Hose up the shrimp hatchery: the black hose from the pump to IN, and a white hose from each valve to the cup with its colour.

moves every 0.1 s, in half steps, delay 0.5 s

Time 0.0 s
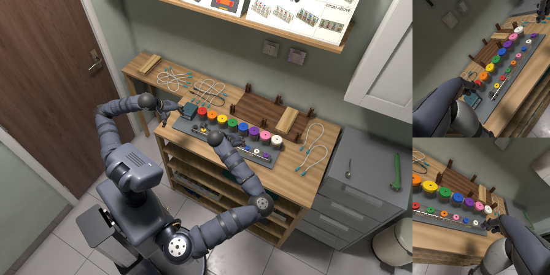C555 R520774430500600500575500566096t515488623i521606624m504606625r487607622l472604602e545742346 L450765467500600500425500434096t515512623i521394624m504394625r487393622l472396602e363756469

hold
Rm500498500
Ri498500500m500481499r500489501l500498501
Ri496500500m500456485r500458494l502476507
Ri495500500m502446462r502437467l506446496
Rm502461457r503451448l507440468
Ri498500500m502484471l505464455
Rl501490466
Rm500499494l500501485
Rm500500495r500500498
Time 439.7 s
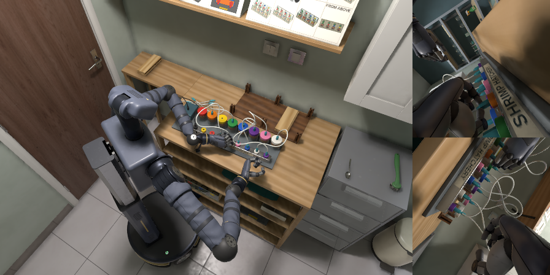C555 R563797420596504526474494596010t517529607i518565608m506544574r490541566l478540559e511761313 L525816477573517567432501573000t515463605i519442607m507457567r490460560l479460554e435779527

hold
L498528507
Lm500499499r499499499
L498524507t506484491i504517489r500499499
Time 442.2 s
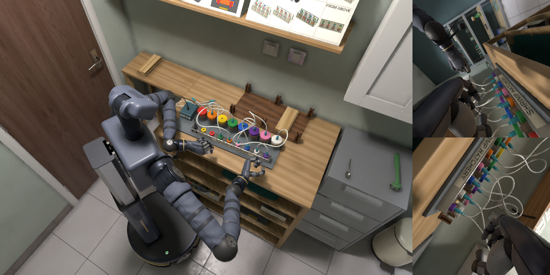C555 R563797420596504526474494596010t517529607i518565608m506544574r490541566l478540559e511761313 L496807460573517566433502574015t517474606i517432608m507457574r490460566l479461559e433786524

L515472496477506532500t501494498i501506498m500500499r500500499l500500499e508458519
L516460497470506539500t500501501i500499501m500500501r500500501l500500501e509448521
Re504496502 L514444502467502545500t500497499i501505499m500500499r500500499l500500499e509444518
L509430505464496547500t500502501i500498501m500500501r500500501l500500501e514436517
L503414513462488549500
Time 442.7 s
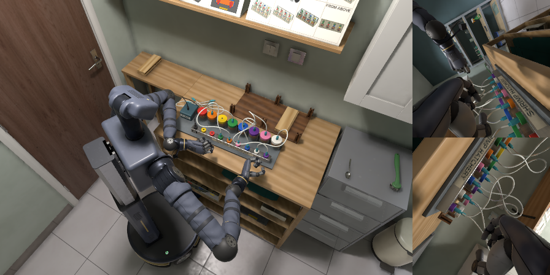C555 R563797420596504526474494596010t517529607i518565608m506544574r490541566l478540559e511761313 L498805460572530563434500575010t517471606i518435607m506457574r490460566l479461559e433784526

L494402521461478547500i499497501
L486394527461472541500
L478392533463466537500
L471398547462458533500
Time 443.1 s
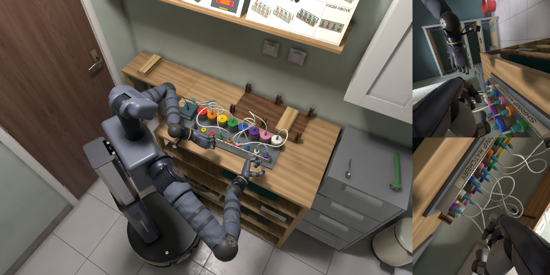C555 R563797421596504526474494596010t517529607i518565608m506544574r490541566l478540559e512760313 L500795460559561553435498576006t518469605i518438607m506457573r490460565l478461559e436772530

L464410557464452529500
L457430571468448524500e457454530
L451448583471444518500e430456544
Re500500500 L447472594476440512500e402458548
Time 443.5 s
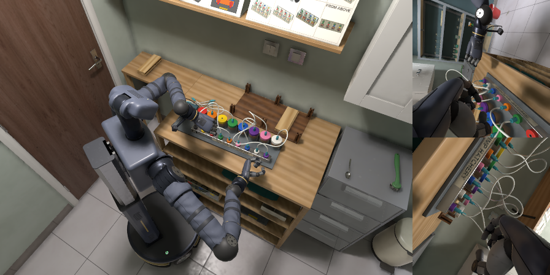C555 R563797420596504526474494596010t517529607i518565608m506544574r490541566l478540559e512760313 L495772466524590537420496560010t518471606i517435608m506457574r490460566l478461560e438757532

L444490599481440508500e391476544
L441508602485442507500
L445518604488444504500
L452528603491444502500
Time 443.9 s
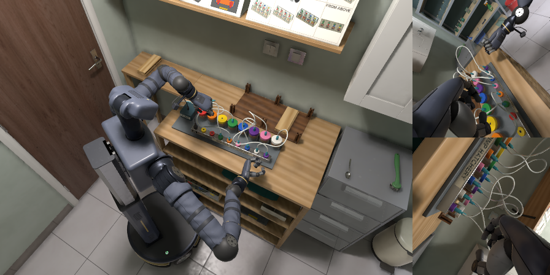C555 R563797420596504527474494596010t517529607i518565608m506544574r490541566l478540559e512760313 L485758481499598519404494526010t518471606i517435608m506457574r490460566l478461560e429748538

L456530605492442499500
L462534605493442498500
L467536606493442495500
L476540607497442493500
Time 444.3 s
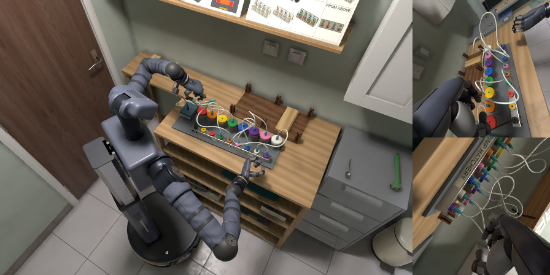C555 R563797420596504527474494596010t517529607i518565608m506544574r490541566l478540559e512760313 L473760502491599505402491484010t518471606i517435608m506457574r490460566l478461560e406746546

L483544606499442493500
L487550605502444493500
L492554602502444493500
L497560598503446495500
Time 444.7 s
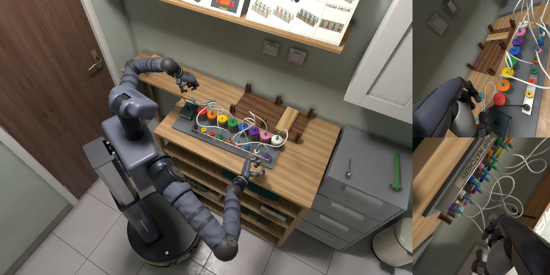C555 R563797420596504527474494596010t517529607i518565608m506544574r490541566l478540559e512760313 L465767524494600495417492445010t518471606i517435608m506457574r490460566l478461560e384751547

L501566594506448498500
L508570589506450501500e522518502
L512574582506452501500e531520503
L515570573505458503500
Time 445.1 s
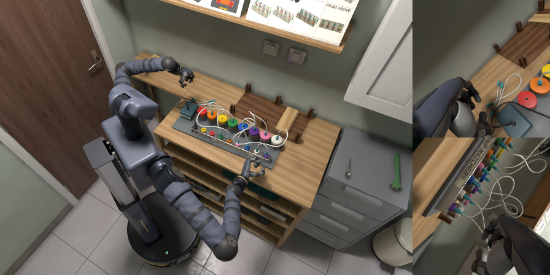C555 R563797420596504527474494596010t517529607i518565608m506544574r490541566l478540559e512760313 L463777544500600494442495419010t518471606i517435608m506457574r490460566l478461560e374753545

L514564558505466503500
L512550544503474503500
L510536528503482503500
L506518513
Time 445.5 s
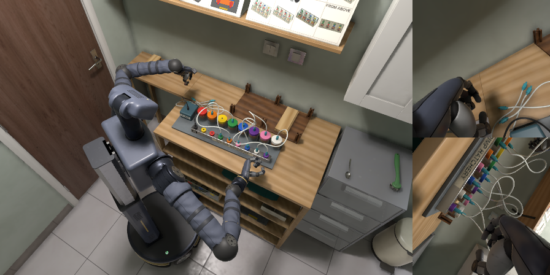C555 R563797420596504526474494596010t517529607i518565608m506544574r490541566l478540559e512760313 L464793565502600498480498402010t518471606i517435608m506457574r490460566l478461560e376757545

L503506503
hold
hold
hold
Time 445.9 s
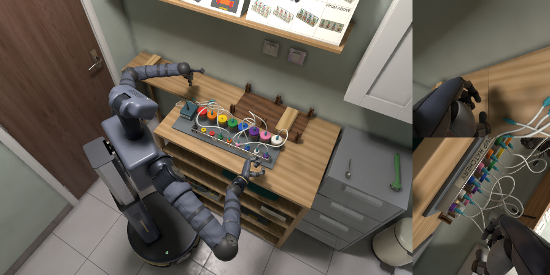C555 R563797421596504526474494596010t517529607i518565608m506544574r490541566l478540559e512760313 L466803574500600499497499400010t518471606i517435608m506457574r490460566l478461560e384762545

hold
L502500499
hold
L502500499
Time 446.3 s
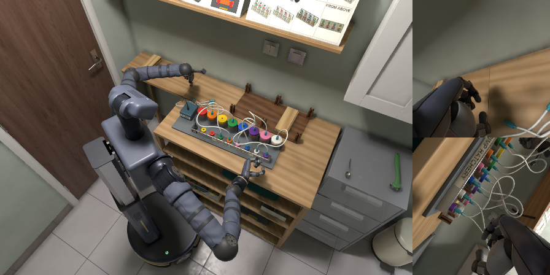C555 R563797420596504526474494596010t517529607i518565608m506544574r490541566l478540559e512760313 L466803574500600500497500400010t518471606i517435608m506457574r490460566l478461560e384762545

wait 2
L503500500500498500500
L510504497497490497500
L519510492495482494500
L528518487494474492500
L539524484491466489500
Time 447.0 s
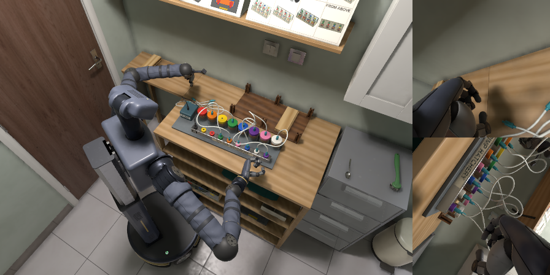C555 R563797420596504526474494596010t517529607i518565608m506544574r490541566l478540559e512760313 L466803574500600500497500400010t518471606i517435608m506457574r490460566l478461560e384762545

L546532481492458486500
L554538477492452483500
L557544475493450482500e567528484
L555548476493450482500
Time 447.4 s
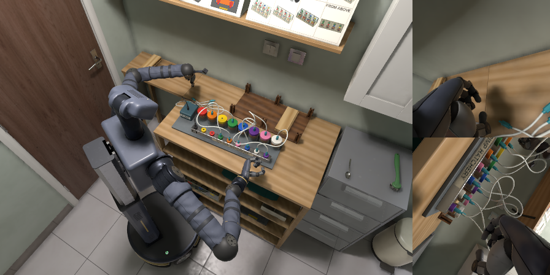C555 R563797420596504526474494596010t517529607i518565608m506544574r490541566l478540559e512760313 L470805572504600497509497400010t518471606i517435608m506457574r490460566l478461560e390765545

L548548480496456483500
L540546483499464486500
L530540489500472490500
L521532491499480493500
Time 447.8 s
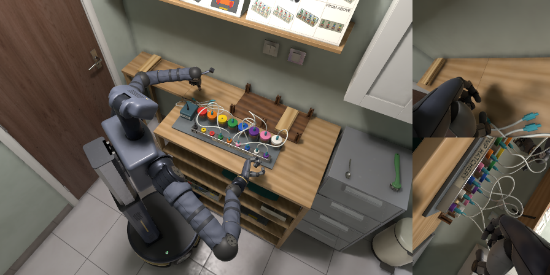C555 R563797420596504526474494596010t517529607i518565608m506544574r490541566l478540559e512760313 L482813568517598494540488409010t518471606i517435608m506457574r490460566l478461560e403771543

L512516496501490494500
L503504497
hold
hold
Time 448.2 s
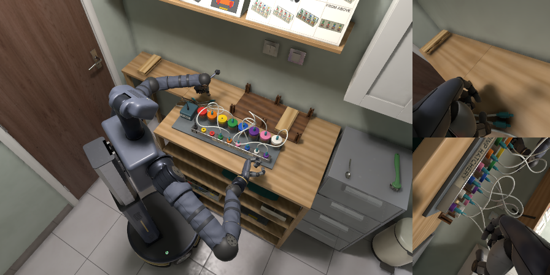C555 R563797420596504526474494596010t517529607i518565608m506544574r490541566l478540559e512760313 L491823564528596498562481424010t518471606i517435608m506457574r490460566l478461560e413777538

hold
hold
L506514501498500501500
L510530500497502503500
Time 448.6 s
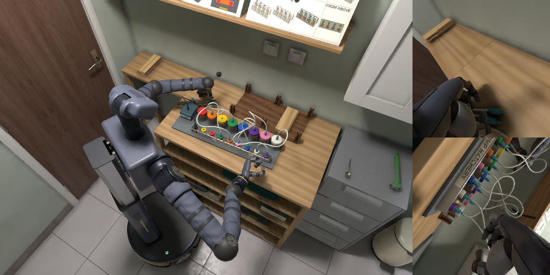C555 R563797420596504526474494596010t517529607i518565608m506544574r490541566l478540559e512760313 L492825564531595500565479427010t518471606i517435608m506457574r490460566l478461560e415779537

L514544499
L516546500500504503500
L511538501
L507524502
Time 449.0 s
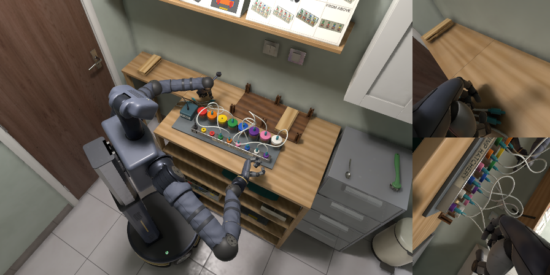C555 R563797420596504526474494596010t517529607i518565608m506544574r490541566l478540559e512760313 L493827564530595499565479427010t518471606i517435608m506457574r490460566l478461560e415779537

L502514509503500503500
L498510514505500506500
L498510517507506505500
L498510520507514505500t499501501
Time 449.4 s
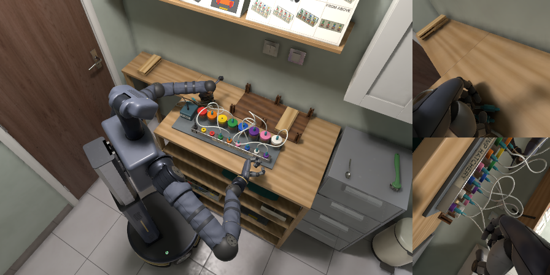C555 R563797420596504526474494596010t517529607i518565608m506544574r490541566l478540559e512760313 L496835564528596498564480426010t518471606i517435608m506457574r490460566l478461560e419782534

L498510522507532505500t499502502e480490514
L500504523507548505500
L497504518505556503500
L496506514506552501500
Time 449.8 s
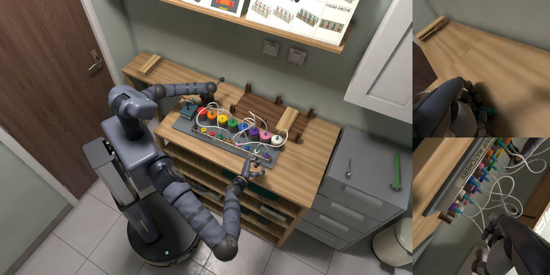C555 R563797420596504526474494596010t517529607i518565608m506544574r490541566l478540559e512760313 L496836566526597500563483424009t518470605i517435608m506457574r490460566l478461560e420782534

L495506509506542501500
L495506507504532502500t499499500
L498506504501518502500t498499500
Lt499499500
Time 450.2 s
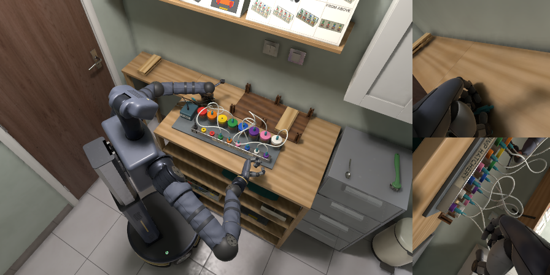C555 R563797420596504526474494596010t517529607i518565608m506544574r490541566l478540559e512760313 L495837571523597496533489406011t518472607i517435608m506457574r490460566l478461560e414780537

Lt500499500
Lt501500500
L499502498t501496500i500503501
L495502494t500495500i500504501
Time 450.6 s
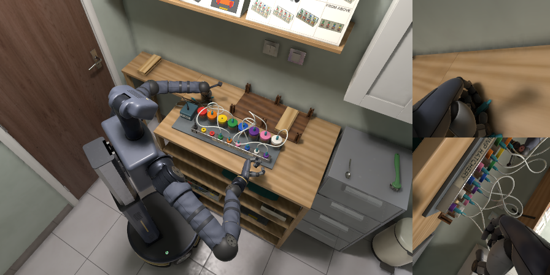C555 R563797420596504526474494596010t517529607i518565608m506544574r490541566l478540559e512760313 L495838572521598494516491402010t517472607i518436607m506457574r490460566l478461560e409779539

L491502489i500505500
Li501505500
Lt500500498i500502499
Lt501493495i501508496m500500498r500500498l501500498
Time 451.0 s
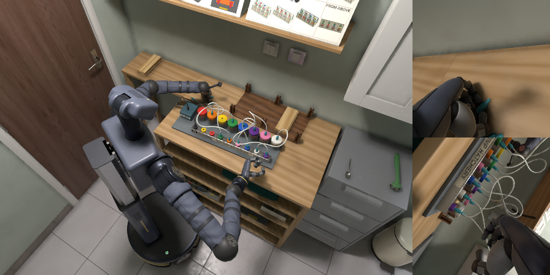C555 R563797420596504526474494596010t517529607i518565608m506544574r490541566l478540559e512760313 L495838572521598494515491402007t518469607i518437608m506457574r490460566l478461560e408779539

Lt502486492i503513492m500500497r500500497
Lt502484492i503514492m500500497r500500497l501500497
Li501514492m500500497r500500497
L500498500t502491496i499510495m500500497r500500497l501500497
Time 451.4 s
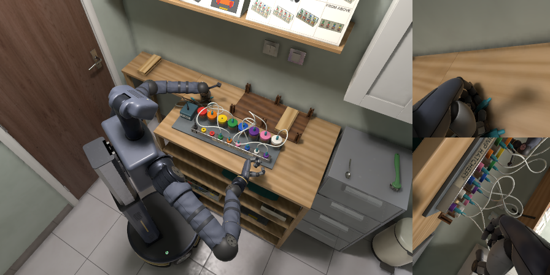C555 R563797420596504526474494596010t517529607i518565608m506544574r490541566l478540559e512760313 L494838571521598494515491402004t517467607i518440608m506457574r490460566l478461560e407779539

Lt503495498i500507497m500500497r500500497
Lm500500497r500500497l500500498
Lt502494498m500500497r500500497l500500498
Lm500500497l500500498
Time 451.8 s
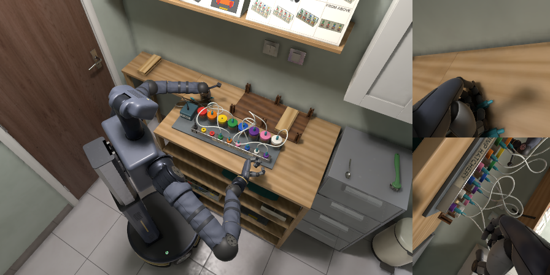C555 R563797420596504526474494596010t517529607i518565608m506544574r490541566l478540559e512760313 L494838571521598494515491402000t516464605i520442607m507457570r490460562l479461557e407780539

hold
L498490504m500499498r500499498l500499499
L495472509500498500500
L491456520500494497500
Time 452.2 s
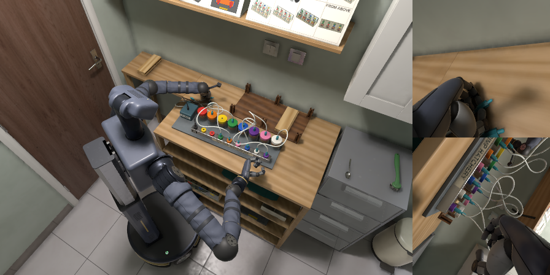C555 R563797420596504526474494596010t517529607i518565608m506544574r490541566l478540559e512760313 L494838571521598494515491402001t518465605i519442607m507457567r490460559l479461554e407780539

L482446532501490494500m500499499r499498499l500499499e481472515
L474446544504486492500
L466450553504482489500
L461454554504480486500
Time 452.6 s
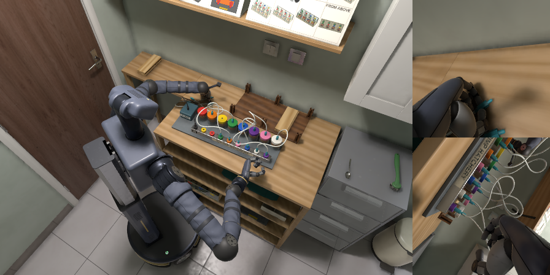C555 R563797420596504526474494596010t517529607i518565608m506544574r490541566l478540559e512760313 L493835572521598494516491402002t518466606i519442607m507456564r491460557l479460552e407779539

L459452551506480485500
L457450545509482485500
L457448542510484484500
L456446541509486482500
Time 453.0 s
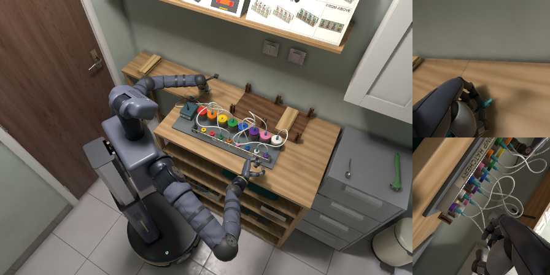C555 R563797420596504526474494596010t517529607i518565608m506544574r490541566l478540559e512760313 L488824580527596499525492404002t518466606i519442607m507455563r490458556l478459551e402774542

L455444536509486482500
L455440531510486484500e448472503
L456438525512488483500
L458434518512490483500
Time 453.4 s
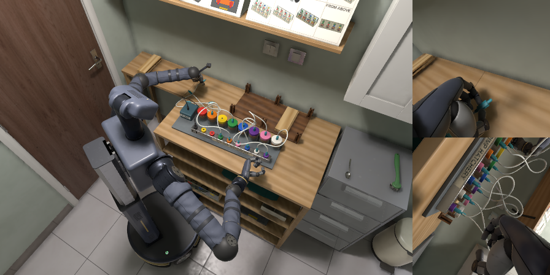C555 R563797420596504526474494596010t517529607i518565608m506544574r490541566l478540559e512760313 L479812592539592510538494408002t518466606i519442607m507455563r490458556l478459551e392770544

L460434511512490483500
L463432505512490483500
L463430499512492483500
L467428494512494483500
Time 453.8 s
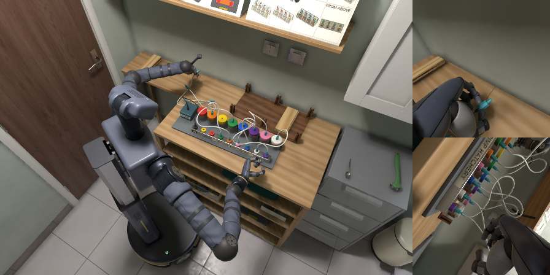C555 R563797420596504526474494596010t517529607i518565608m506544574r490541566l478540559e512760313 L470799599549585521546495411002t518466606i519442607m507455563r490458556l478459551e381765545

L470426491513494484500
L476424489512494486500
L481424489510496487500
L486422488508498488500
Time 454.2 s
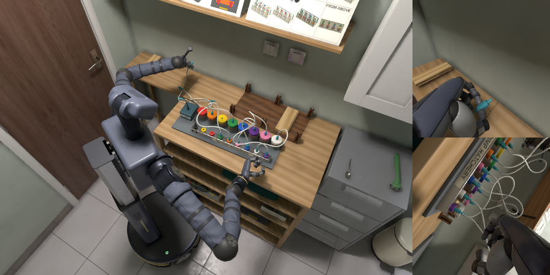C555 R563797421596504526474494596010t517529607i518565608m506544574r490541566l478540559e512760313 L462784600558575532551497414002t518466606i519442607m507455563r490458556l478459551e371760544

L490422488508498491500
L493424488508498491500
L497424490507498492500e503484503
L501432492505498493500
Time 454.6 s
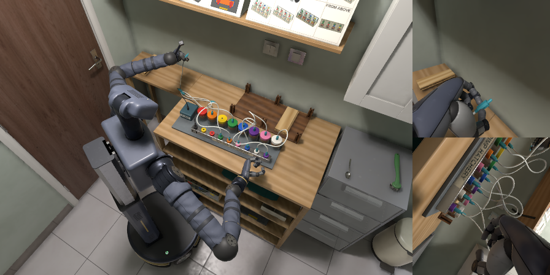C555 R563797420596504526474494596010t517529607i518565608m506544574r490541566l478540559e512760313 L458769598563567539554498416002t518466606i519442607m507455563r490458556l478459551e364756542

L502446493505500496500
L502468496503500497500
L500488497
hold
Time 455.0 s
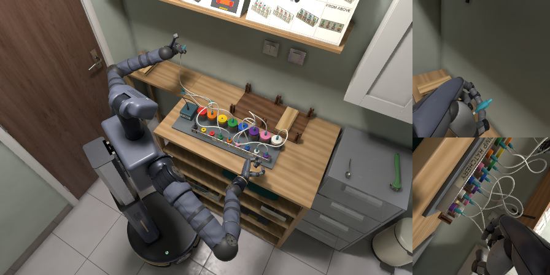C555 R563797420596504526474494596010t517529607i518565608m506544574r490541566l478540559e512760313 L456751596567560544555499417002t518466606i519442607m507455563r490458556l478459551e364753542

hold
hold
hold
Lt503493497r500499499l500499500
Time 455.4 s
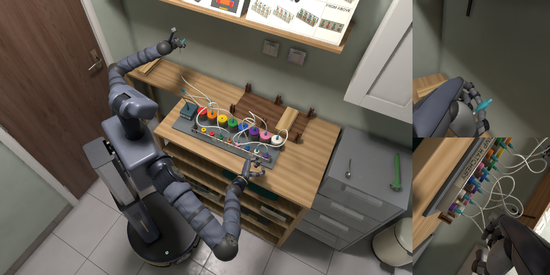C555 R563797420596504526474494596010t517529607i518565608m506544574r490541566l478540559e512760313 L456745595568558545555500417002t518466606i519442607m507455563r490458556l478459551e366752543

L502498496500502500500
L506496479501506502500
L514492460503510500500
L522488444504512502500t501492497i501508496
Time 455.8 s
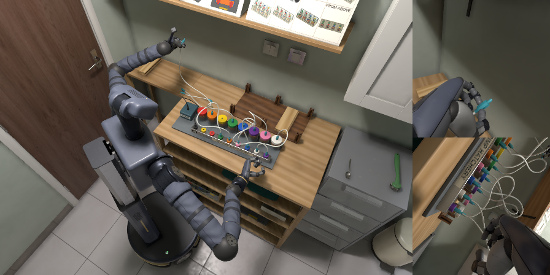C555 R563797420596504526474494596010t517529607i518565608m506544574r490541566l478540559e512760313 L456745595568558545555500417002t518466606i519442607m507455563r490458556l478459551e365752543

L526486433504516502500
L528484429504518502500
L526482430504518502500
L526478430505518503500
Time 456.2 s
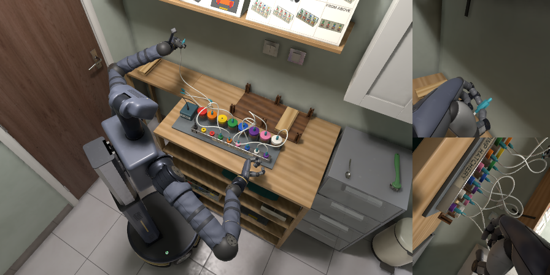C555 R563797421596504526474494596010t517529607i518565608m506544574r490541566l478540559e512760313 L459744589570557542551501414002t519466606i519442607m507455563r490457556l478458551e365752543

L526474433505518503500
L527468435504518502500e528490509
L529464438504520502500
L529454443504520502500
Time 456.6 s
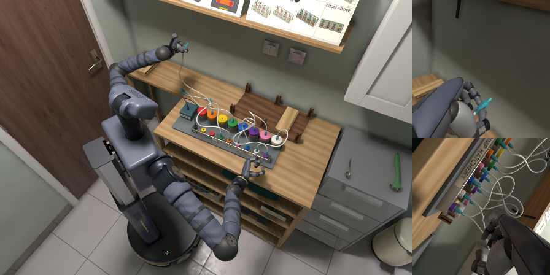C555 R563797420596504526474494596010t517529607i518565608m506544574r490541566l478540559e512760313 L464740574574557535540505408002t519466606i518443607m507455563r490457556l478458551e368752544

L531448452504520502500
L531442462506518501500
L533436471506518501500
L529430479506516501500
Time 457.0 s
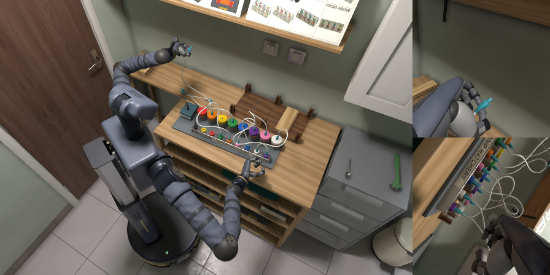C555 R563797420596504526474494596010t517529607i518565608m506544574r490541566l478540559e512761313 L470734561577557528529509405002t519466606i518443607m507455563r490457556l478458551e374751545

L527428486504516499500
L522426490504514499500
L518422493504514499500e534464498
L513420494504512499500e532456495
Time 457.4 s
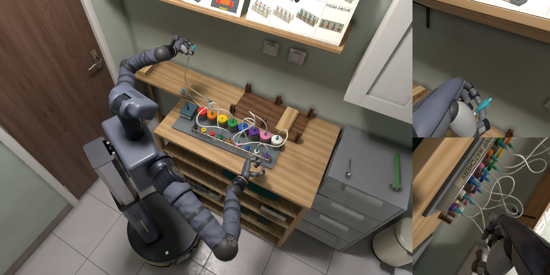C555 R563797420596504526474494596010t517529607i518565608m506544574r490541566l478540559e512760313 L477720552580557519514513402002t519466606i518443607m507455563r490457556l478458551e385747547

L510422497503510500500
L509422498503510500500
L507420499503510497500
L506420501503510497500
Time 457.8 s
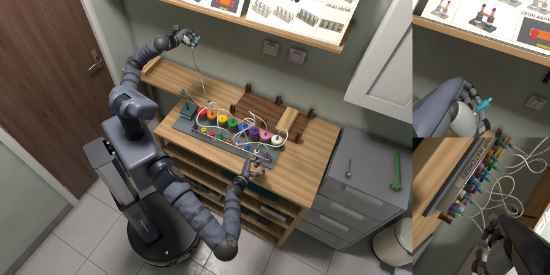C555 R563797420596504526474494596010t517529607i518565608m506544574r490541566l478540559e512760313 L482706550581557513504516401002t519466606i518443607m507455563r490457556l478458551e394741547

L504422502504510499500
L503422500503508500500
L503426500502506499500
L503438500502506499500e515456483
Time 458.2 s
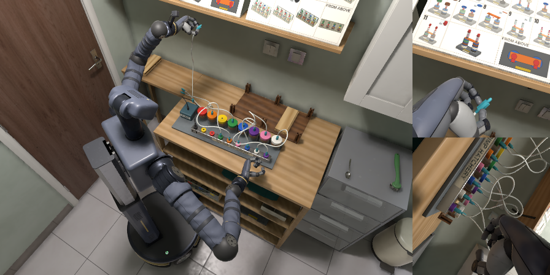C555 R563797420596504526474494596010t517529607i518565608m506544574r490541566l478540559e512760313 L484687549582556507496518402002t519466606i518443607m507455563r490457556l478458551e401732545

L501452502503506497500e506466488
L498474501502502499500
hold
hold
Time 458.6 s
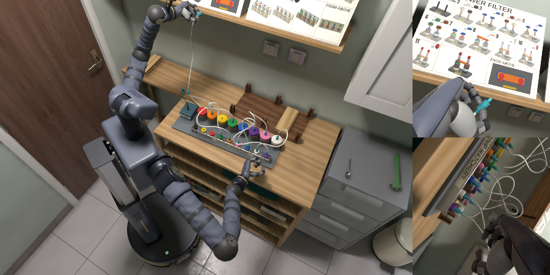C555 R563797420596504526474494596010t517529607i518565608m506544574r490541566l478540559e512760313 L485673549582557503490519402002t519466606i518443607m507455563r490457556l478458551e408722542

hold
Lt500492496
hold
hold
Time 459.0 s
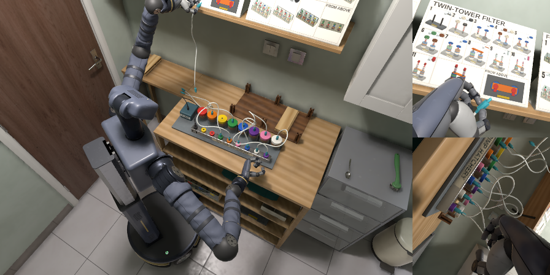C555 R563797420596504526474494596010t517529607i518565608m506544574r490541566l478540559e512760313 L485667549583556502488520403002t519466606i518443607m507455563r490457556l478458551e408717540

L498500501
hold
hold
hold
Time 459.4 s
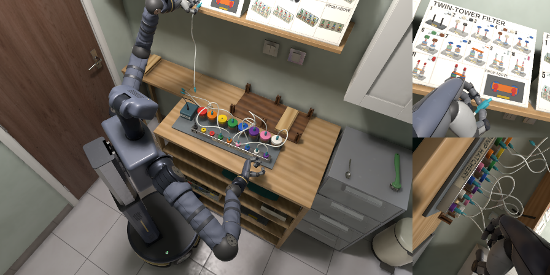C555 R563797420596504526474494596010t517529607i518565608m506544574r490541566l478540559e512760313 L485667549583556502488520403002t518466606i518443607m507455563r490457556l478458551e408717540

hold
hold
hold
hold
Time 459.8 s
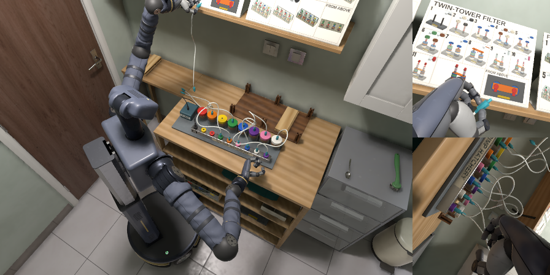C555 R563797420596504526474494596010t517529607i518565608m506544574r490541566l478540559e512760313 L485667549583556502488520403002t518466606i518442607m507455563r490457556l478458551e408717540

hold
hold
hold
hold
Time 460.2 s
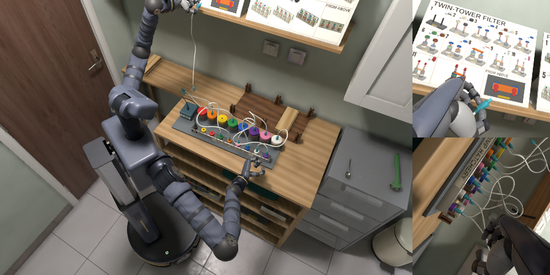C555 R563797420596504526474494596010t517529607i518565608m506544574r490541566l478540559e512760313 L485667549583556502488520403002t518466606i518442607m507455563r490457556l478458551e408717540

hold
hold
hold
hold
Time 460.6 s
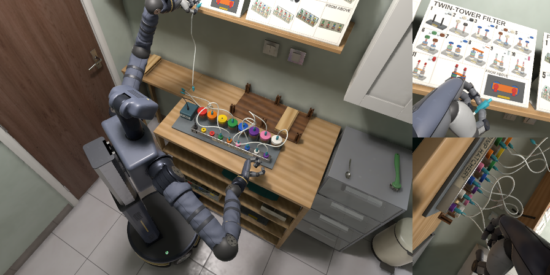C555 R563797420596504526474494596010t517529607i518565608m506544574r490541566l478540559e512760313 L485667549583556502488520403002t518466606i518442607m507455563r490457556l478458551e408717540

hold
hold
hold
hold
